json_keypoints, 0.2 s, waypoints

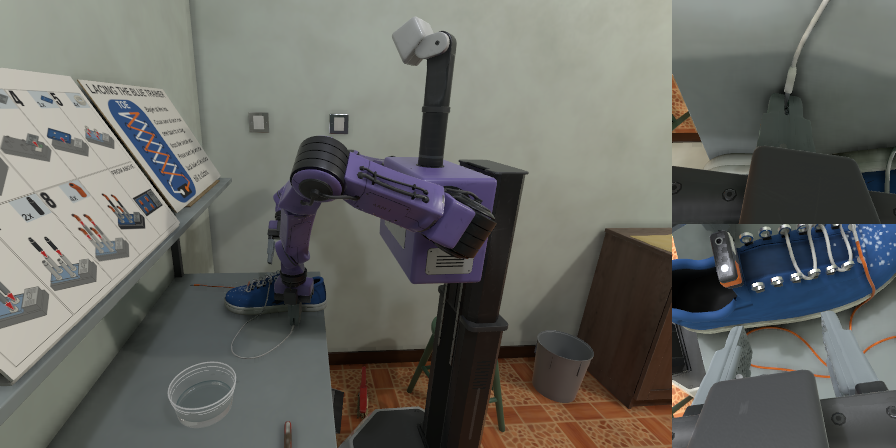R 432 -162 111, 9 61 -79, 99 -14 0, 60. L 390 15 14, -2 -7 -100, 97 -24 0, 2. Base. Camera 379 862 567, -11 -94 -31, -99 10 2
{"right": {"points": [421.2, -235.5, 205.7, 392.9, -156.7, 111.0, 471.6, -168.2, 111.3]}, "left": {"points": [391.8, 23.2, 133.7, 400.6, 12.5, 14.0, 379.4, 17.8, 13.9]}, "base": [0.0, 0.0, 0.000]}

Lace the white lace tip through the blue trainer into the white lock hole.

{"right": {"points": [421.3, -235.6, 205.8, 393.1, -156.8, 111.1, 471.7, -168.4, 111.4]}, "left": {"points": [392.0, 23.1, 133.6, 406.5, 10.9, 13.9, 373.7, 19.1, 13.8]}}
